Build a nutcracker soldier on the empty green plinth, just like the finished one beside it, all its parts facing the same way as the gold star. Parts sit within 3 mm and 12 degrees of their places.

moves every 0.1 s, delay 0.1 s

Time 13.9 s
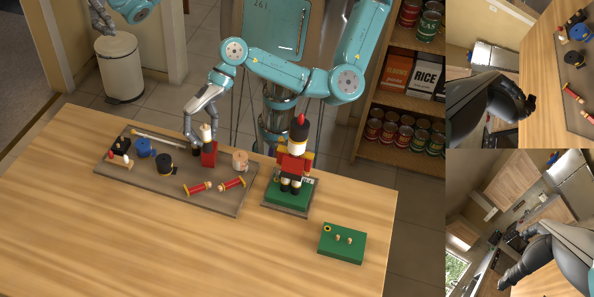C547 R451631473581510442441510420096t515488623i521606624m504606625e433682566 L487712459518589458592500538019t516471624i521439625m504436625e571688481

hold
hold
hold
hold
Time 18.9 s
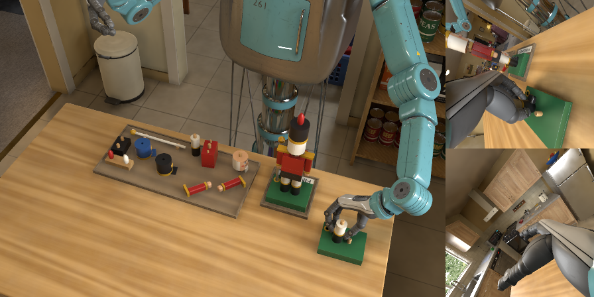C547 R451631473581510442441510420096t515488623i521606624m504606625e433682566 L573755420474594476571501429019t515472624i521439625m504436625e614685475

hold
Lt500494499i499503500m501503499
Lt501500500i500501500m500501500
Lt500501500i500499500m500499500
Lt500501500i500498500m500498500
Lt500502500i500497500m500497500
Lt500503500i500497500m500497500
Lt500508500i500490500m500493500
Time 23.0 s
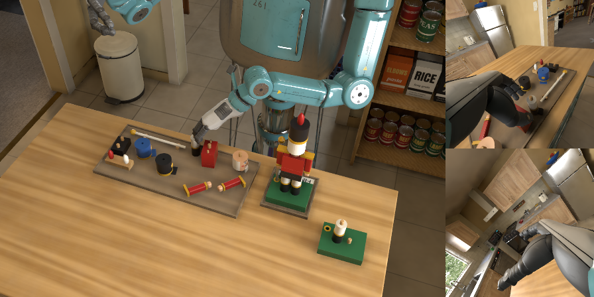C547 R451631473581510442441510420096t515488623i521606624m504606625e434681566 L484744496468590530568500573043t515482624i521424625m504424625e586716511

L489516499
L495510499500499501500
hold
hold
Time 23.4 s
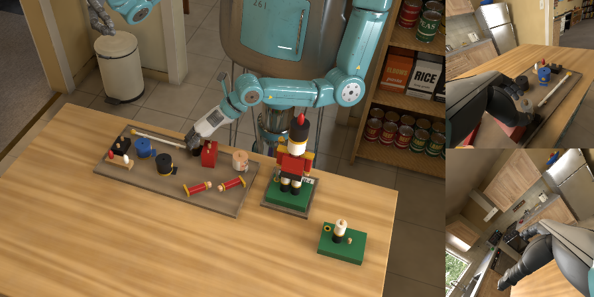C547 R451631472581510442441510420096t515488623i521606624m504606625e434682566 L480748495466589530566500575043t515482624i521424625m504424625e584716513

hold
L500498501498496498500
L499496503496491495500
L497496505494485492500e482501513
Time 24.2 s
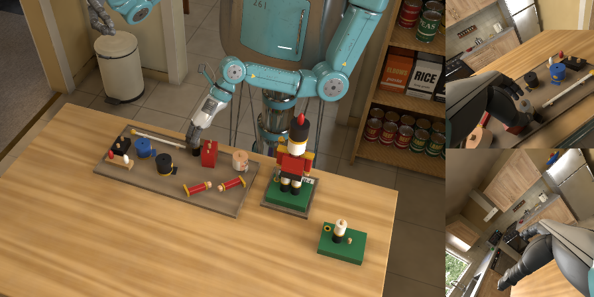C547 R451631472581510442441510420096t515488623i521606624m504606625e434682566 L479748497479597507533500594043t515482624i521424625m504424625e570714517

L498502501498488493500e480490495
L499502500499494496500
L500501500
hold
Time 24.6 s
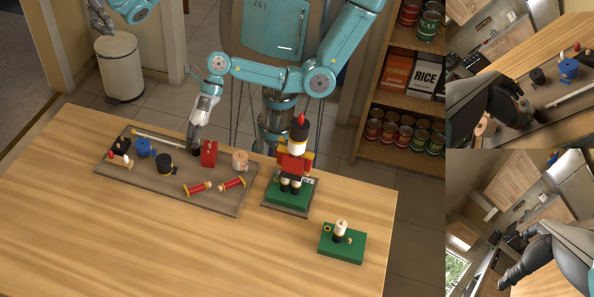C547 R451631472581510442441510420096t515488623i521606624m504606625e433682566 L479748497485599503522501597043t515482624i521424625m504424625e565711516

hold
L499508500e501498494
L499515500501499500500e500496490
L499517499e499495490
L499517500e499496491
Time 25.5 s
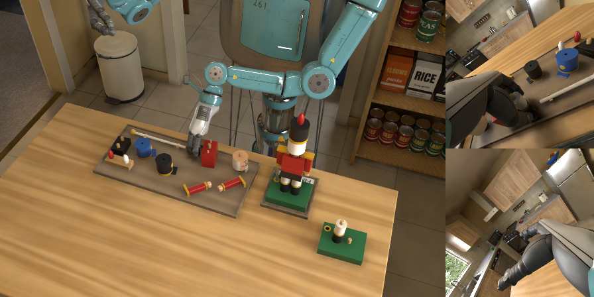C547 R451631472581510442441510420096t515488623i521606624m504606625e433682566 L478759497485599504522500598043t515482624i521424625m504424625e564708511

L500500500
Lt500497500i500503500m500503500
Lt500494500i500505500m500505500
L500501500m500505500e499498496
Lt500495500i500505500m500505500e499498495
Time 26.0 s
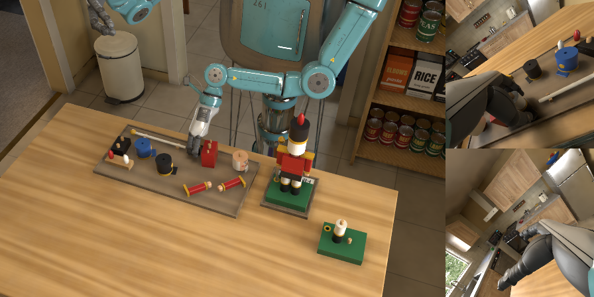C547 R451631472581510442441510420096t515488623i521606624m504606625e434682566 L478759497485599504522500598036t515479624i521428625m504428625e564708510

Lt500496500i500505500m500505500
Lt500496500i500505500m500505500
Lt500496500i500505500m500505500
Lt500496500i500505500m500505500
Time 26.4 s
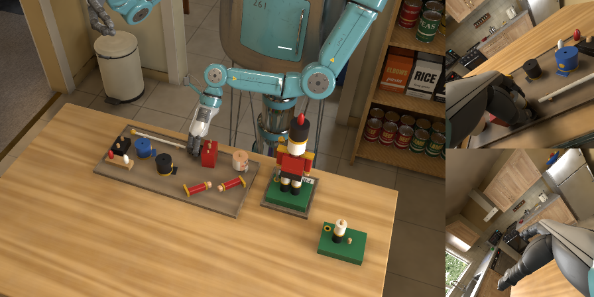C547 R451631473581510442441510420096t515488623i521606624m504606625e433682566 L478759497485599504522500598025t515474624i521433625m504434625e564708510

Lt500495500i500505500m500506500
Lt500501500i500505500m500500499
Lt500495499i500502499m500502499
Lt501489497i499504498m500503498
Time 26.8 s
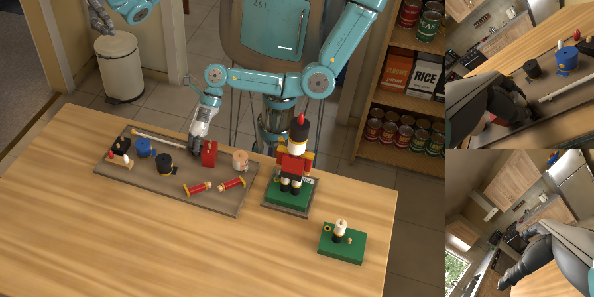C547 R451631472581510442441510420096t515488623i521606624m504606625e433682566 L478759497485599504522500598022t515474625i521437626m504436626e564708510

Lt501486497i499505498m501504499
Lt501490498i500505499
hold
Li500506498m500505498
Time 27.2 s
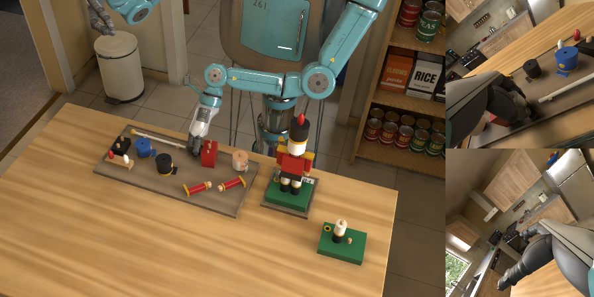C547 R451631473581510442441510420096t515488623i521606624m504606625e433682566 L478759497485599504522500598020t515471625i521437625m504436626e564708510

hold
L500498500
L499489499e499495492
L499478496e497489483
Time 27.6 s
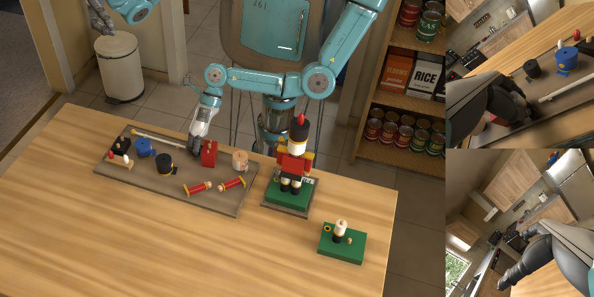C547 R451631473581510442441510420096t515488623i521606624m504606625e433682566 L478758497485599504522500598020t515472625i522437625m504436625e564707508

L498464489500501500500e496481470
L499453482500503500500e497471459
L503448476500504500500t500489497m500504499e501465455
L508449472500504500500t501488497i499506499m500505499e507469461
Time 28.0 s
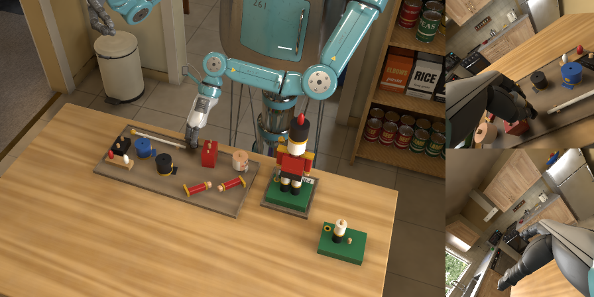C547 R451631472581510442441510420096t515488623i521606624m504606625e433682566 L478741491484599504524500597020t515472625i522437625m504436625e563696493

L514451469501504500500t501487496i499507498e514476468
L519454467501504500500t501487496i499508498m501506498e520480471
L524458465500505500500t500491497i500506498m501504498
L529463464500505500500t500491498
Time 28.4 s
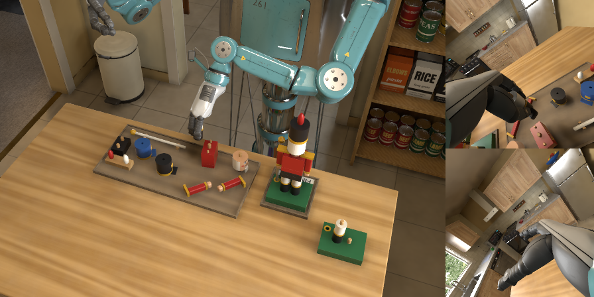C547 R451631473581510442441510420096t515488623i521606624m504606625e434682566 L484721478484599505530500595020t515471624i521437625m504436626e571687480

L534468463500505500500
L537473464500505500500t501488497i499506498m500505498
L540477464500505500500t501486496i499507498e544484483
L543482464500505500500e548486487
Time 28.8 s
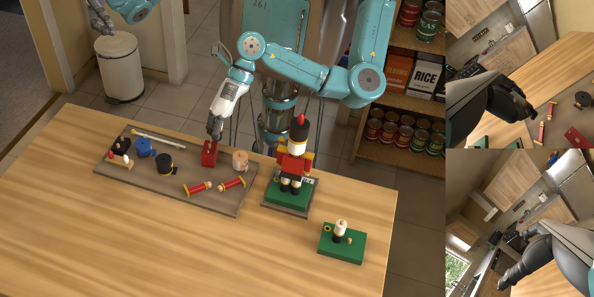C547 R451631473581510442441510420096t515488623i521606624m504606625e434682566 L499708462484599506538500593020t515472624i521438625m504436625e589681471

L546487464500505500500e549493494
L547492465500505500500e549494499
L548496465500505500500
L549500467500505499500
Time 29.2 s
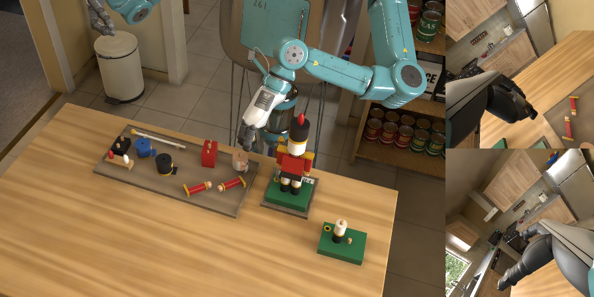C547 R451631472581510442441510420096t515488623i521606624m504606625e434681566 L519702447484598507545500589020t515471624i521437625m504436625e610677470

L550505468500504499500
L550509469500504500500
L550513471500505500500
L550517472500505500500
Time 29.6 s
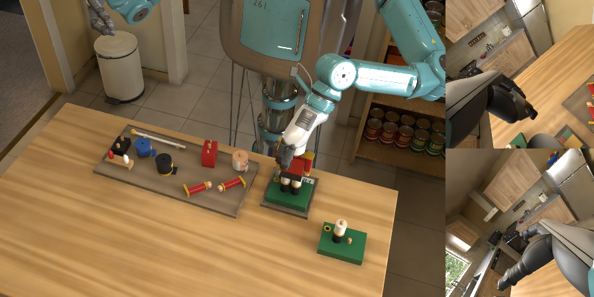C547 R451631472581510442441510420096t515488623i521606624m504606625e434682566 L541705433485599509551500586020t515471624i521437625m504436625e630673475

L549522474500505500500
L548526475500504499500
L545530478499504499500
L542535480499504500500
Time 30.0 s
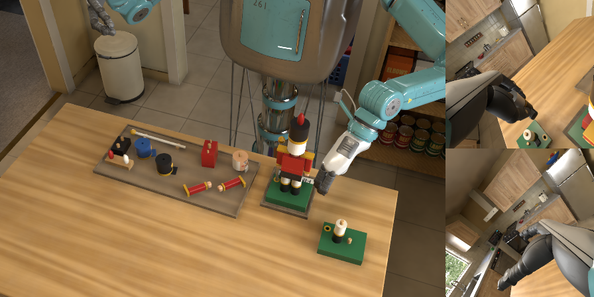C547 R451631473581510442441510420096t515488623i521606624m504606625e434682566 L562715422486599510557500582020t515471624i521437625m504436625e641670481

L538542484500504500500
L533546487500504499500e503506505
L524547492499504499500
L514545497499503499500
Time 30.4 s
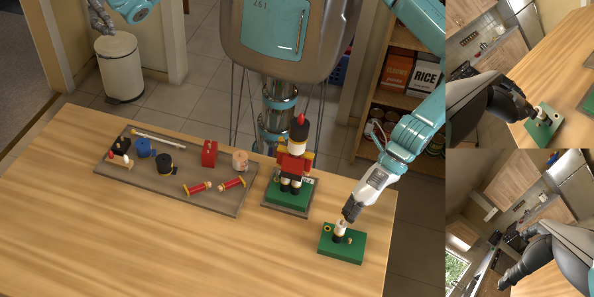C547 R451631473581510442441510420096t515488623i521606624m504606625e433682566 L577733415487599510561500579020t515471624i521437625m504436625e643673484

L505538501500502500500
L500528502500501500500
L498520502t501489497i500507498
L498514502t501491498i500505499m500504499
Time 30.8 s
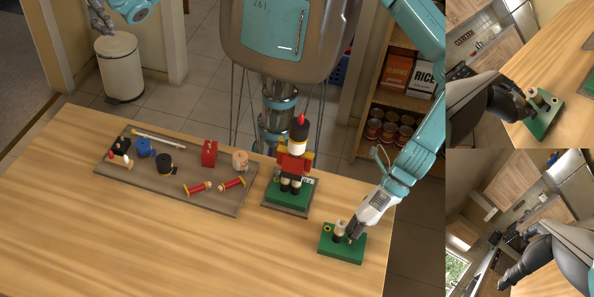C547 R451631472581510442441510420096t515488623i521606624m504606625e433682566 L579748415487599510563500577020t515471624i521437625m504436625e640679484

L499507501
L500502500
hold
hold
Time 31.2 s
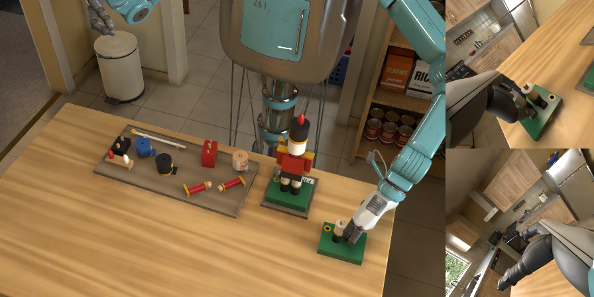C547 R451631472581510442441510420096t515488623i521606624m504606625e433682566 L579751416487599510563500577020t515472624i522437626m504436626e640680484

hold
L499500500499500500500
L498499501498499499500
L498500501498499499500
L499500501498499499500
L499501501
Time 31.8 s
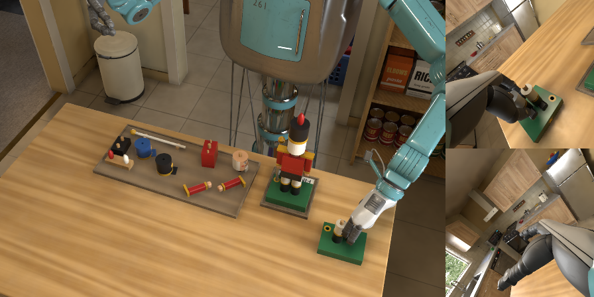C547 R451631473581510442441510420096t515488623i521606624m504606625e433682566 L578751416488599507563502578020t515472624i522437626m504436626e640680485

L500502500
L500503500
L500503500
L500503500
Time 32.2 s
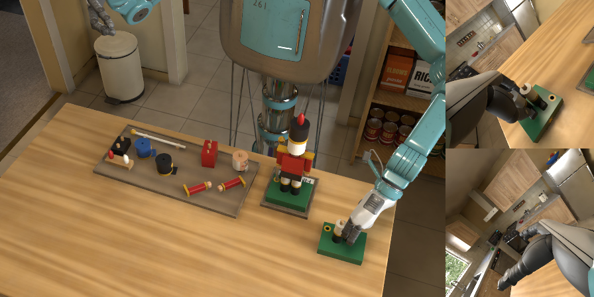C547 R451631472581510442441510420096t515488623i521606624m504606625e433682566 L578751416489599506562502578020t515472624i522437626m504436626e640680485

L500503500
L500503500
L500504500
L499505500
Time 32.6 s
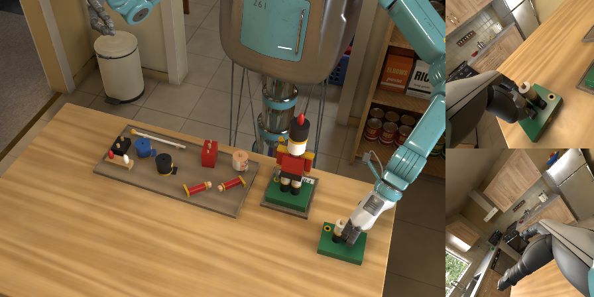C547 R451631472581510442441510420096t515488623i521606624m504606625e433682566 L578753416489599507562502578020t515472624i522437626m504436626e639681485

L499505500
L500504500
L500504500
hold
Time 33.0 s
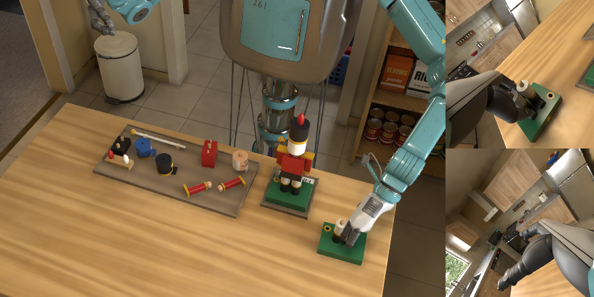C547 R451631473581510442441510420096t515488623i521606624m504606625e433682566 L578755416489599507562502578020t515472624i522437626m504436626e639682485

L500500500t500489497i499506498
Lt500488497i499507498m501505498
hold
hold
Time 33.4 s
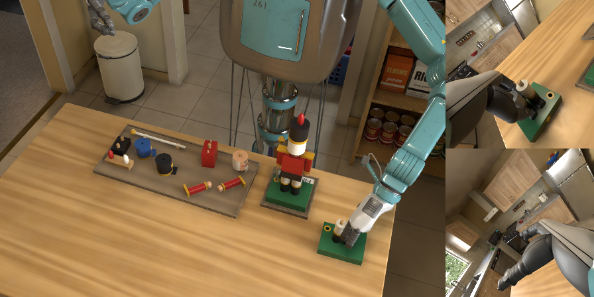C547 R451631472581510442441510420096t515488623i521606624m504606625e433682566 L578755416489599507562502578020t515472624i521438625m504437626e639682485

hold
hold
R498509503500501501500t500501501i500499501m500498500 Lt501490497i500506498m500504498
R495521507501503502500t500507501i500493501m500493500 Lt500496499i500502499m500502499
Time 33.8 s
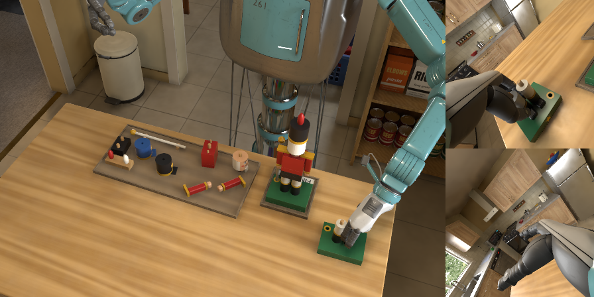C547 R451632473581511442441509420096t515488623i521605624m504606625e434682567 L578755416489599507562502578020t515472624i521438625m504436625e639682485

R491534512503506504500t500511501i500488501m500488500 Lt500501500i500499500m500499500
R488544515505510507500t500514501i500486501m500488500 Lt500501500
R487550516507513509500t500513500i500488500m500488500 Lt500502500i500498500m500498500
R488552516509514510500t500512500i500489500m500488500 Lt500502500i500497500m500498500
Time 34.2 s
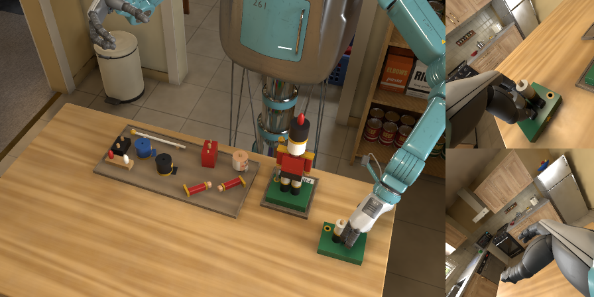C547 R446651478570522432429509430073t515503624i521590626m504592625e434691580 L578755416489599507562502578024t515474624i521436625m504435626e639682485

R488553516510515510500t500512500i500490500m500488500 Lt500504500i500495500m500495500
R488553516510516510500t500506500i500496500m500495500 L500498500t500507500i500491500m500492500
R489552515511517509500t500504500i500496500m500495500 L500489500t500505500
R489552515513517509500t500502500m500499500 L500478499t500501500i500498500m500499500
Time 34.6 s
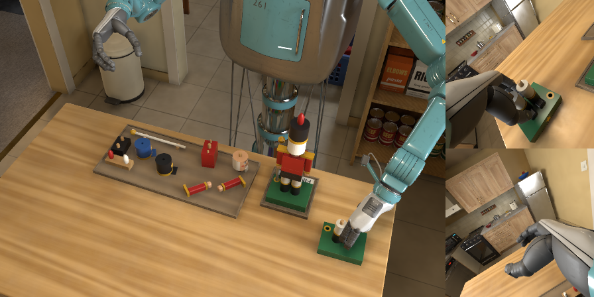C547 R440674485548542423414507450054t515513624i521581626m504582625e438698593 L578753416489599506562502578037t515479624i521428625m504428626e639681485

R489553514514518508500t501512499i500491499m500495499 L497463501499504498500t500504500i500496500m500496500
R489553514514518507500t500501500i500498500m500499500 L491452504497509497500t500509500i500491500m500491500
R490553514515518506500t500510499i500493499m500495499 L478450508496512496500
R489553514515518506500t499495500i500503500m500500501 L467455512495515495500
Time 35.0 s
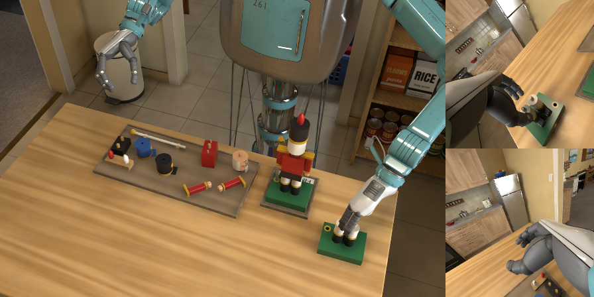C547 R434698491522561424403505475043t516519624i521576625m504578625e445705597 L574735417493600503571502571051t515486624i521420625m504420626e643674484

R489553513515518505500i500503500e516513499 L459460514495516494500
R489553513515518503500e515511496 L456463516494517495500
R488553513515518502500e516510494 L454465518493518495500
R489553513514517501500e516510492 L454466520493519496500
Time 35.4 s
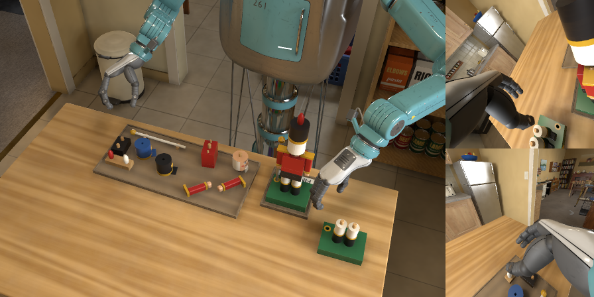C547 R429721498500577437400502503048t515515624i521578625m504579626e452710596 L556718424501600495586502550055t515488624i521418625m504418626e636672478

R489553513513515500500e515509492 L454469522493519496500
R488552512512514500500e514508491 L455472525493519497500
R490545510510512500500e511506491 L455474529493519498500
R493535507507508499500 L456479534493520498500
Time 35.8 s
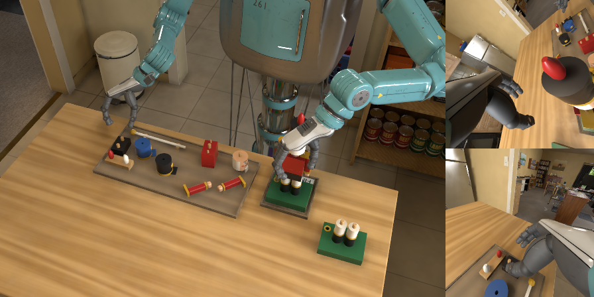C547 R423744503488587452403500524049t515515624i521578625m504579626e458713593 L536706434503599483597501524055t515488624i521418625m504418626e624672472

R496524504504504499500 L459486539493520498500
R497515502502502500500 L462494544493519499500
R499508501 L468505548493519500500
L474516550494518500500
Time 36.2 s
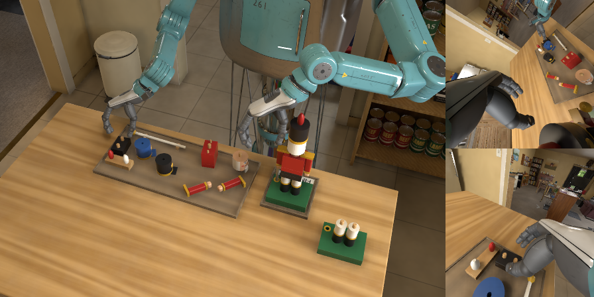C547 R422751505487589457404500528049t515515624i521578625m504579626e459714591 L520703452498596472600500495055t515488624i521418625m504418626e613674469

L481525549495517501500
L487531547495517501500
L492536543496515501500
L495537539497513501500
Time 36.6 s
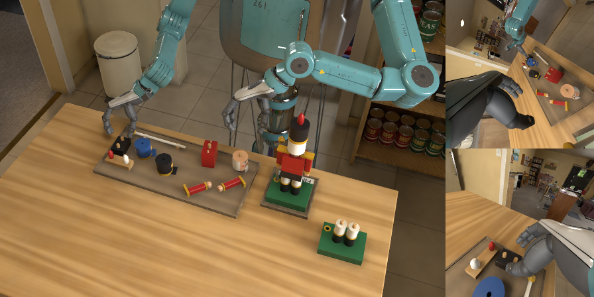C547 R422751505487589457404500528049t515515624i521578625m504579626e459714592 L513715473490594466596500471055t515488624i521418625m504418626e610683473

L496530529498509501500
L496521518499505501500
L498511508
hold
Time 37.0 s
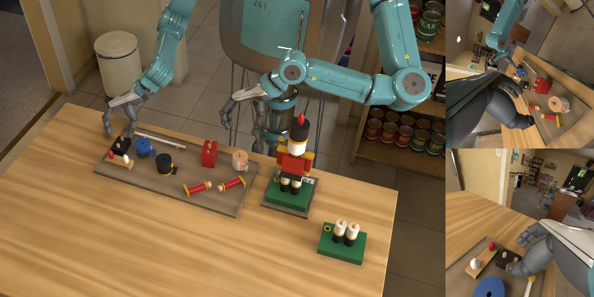C547 R422751505487589457404500528049t515515624i521578625m504579626e459714592 L512725481486593465593500462055t515488624i521418625m504418626e610688476

L500500500
hold
R499501499
R499507498
R499513497
R499516497
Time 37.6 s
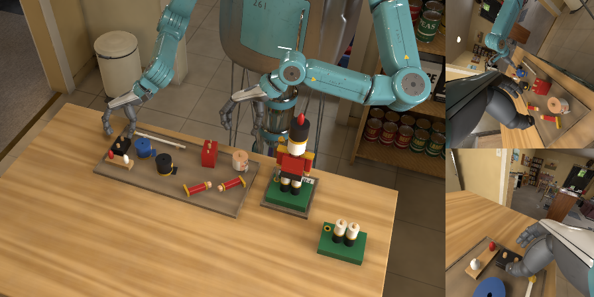C547 R422753504487589457404500528049t515515624i521578625m504579626e460714591 L512725482486593465593500462055t515488624i521418625m504418626e610688476

R498516497
R499515497
R500513497
R500508498
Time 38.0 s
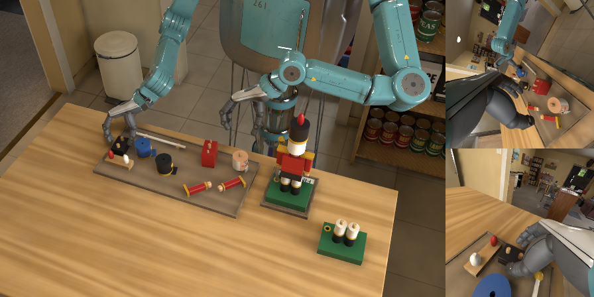C547 R421760503487589457404500528049t515515624i521578625m504579626e461715589 L512725481486593465593500462055t515488624i521418625m504418626e610688476

hold
hold
Rt500503500i500497500m500497499
Rt500506500i500495500m500495500
Rm500495500
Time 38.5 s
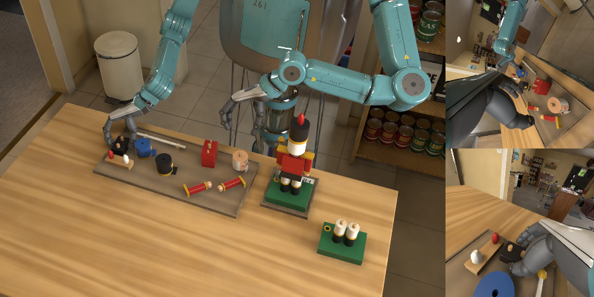C547 R421761502487589457404500528046t515516624i521577625m504577625e462715589 L512725481486593465593500462055t515488624i521418625m504418626e610688476

R500501500499500499500t500504500i500495500m500495500
Rt501500500i500495500m500498500
Rt500502500i500499500
Rt501509499i500496499m500498499
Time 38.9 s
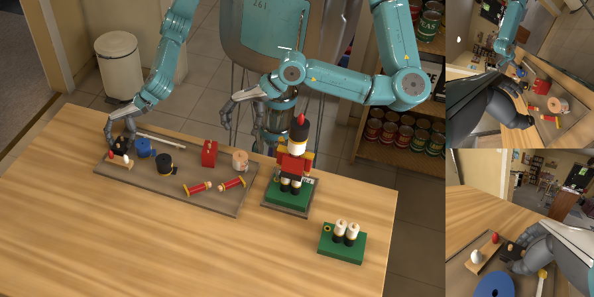C547 R421761502488589456404501528040t515518624i521572625m504573625e462715589 L512725481486593465593500462055t515488624i521418625m504418626e610688476

Rt501516497i500493498m500496499
Rt501516497i500492498
Rt500514498m500495499
hold
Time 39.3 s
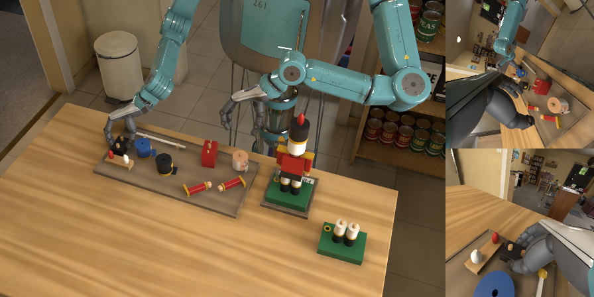C547 R421761502488589456404501528037t515521624i521573625m504573625e462715589 L512725481486593465593500462055t515488624i521418625m504418626e610688476

hold
hold
R500489500500499500500
R502477499500496500500e490496504
R508468496500486500500e483492512 Le500497498
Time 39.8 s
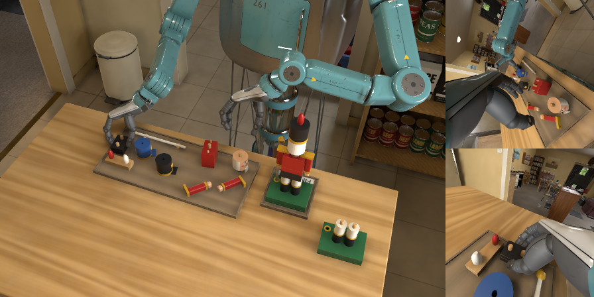C547 R422757502489589456403501526037t515521624i521572625m504573625e460714590 L512725481486593465593500462055t515488624i521418625m504418626e610688476

R515465494500476500500e479489518
R523470493500471500500e479488520
R528477492500470500500t501515496i499490498m500494498
R529484491500470500500
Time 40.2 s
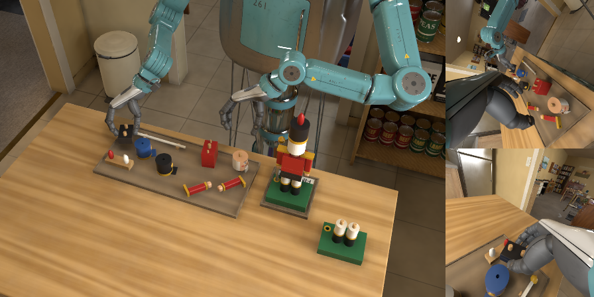C547 R431744499506589455401500486037t515521624i521572625m504573625e451709598 L512725482486593465593500462055t515488624i521418625m504418626e610687476

R530489490500470500500
R530492489500470500500
R530494489500470499500
R529496489500470499500e481484498
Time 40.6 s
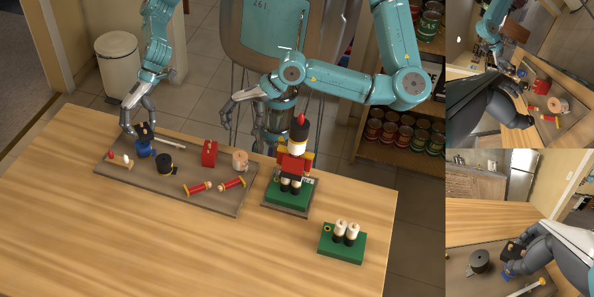C547 R445740495525589462417500445037t515521624i521572625m504573625e445705600 L512725481486593465593500462055t515488624i521418625m504418626e610687476

R529499489499470499500
R529502488499470499500
R529504487500470500500
R529508486500470500500
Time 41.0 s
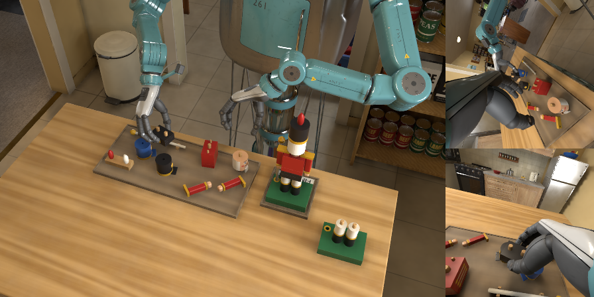C547 R459741491539589477449500414037t515521624i521572625m504573625e439699595 L512725482486593465593500462055t515488624i521418625m504418626e610687476

R529513486500470499500
R528519485500470499500
R524524484500471500500
R518528486500473500500
